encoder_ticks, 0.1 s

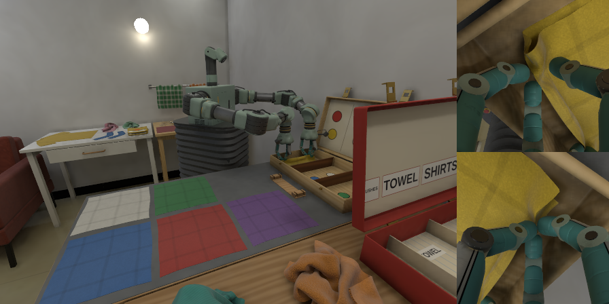R joints 80 9 -91 94 -139 111 90, 470 23 42, 6 -5 -100, -76 64 -7, 4, tips 0 -4 144, 10 8 147, -11 7 147. L joints 87 28 -99 83 -119 89 -11, 575 148 43, 6 -5 -100, 76 -64 7, 17, tips 0 26 147, 10 -6 147, -10 -6 147. Torso joints 290. Base. Camera 742 -1070 484, -47 81 -34, 87 49 -3
2961,2147,1017,3118,462,3308,3070,4,0,-4,144,10,8,147,-11,7,147,3042,2371,918,2993,695,3066,1920,17,0,26,147,10,-6,147,-10,-6,147,290,0,0,2048

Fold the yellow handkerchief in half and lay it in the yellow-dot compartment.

2961,2147,1017,3119,462,3308,3070,7,0,-16,145,10,5,147,-10,6,147,3042,2371,918,2993,695,3066,1920,17,0,26,147,10,-6,146,-10,-6,147,290,0,0,2048
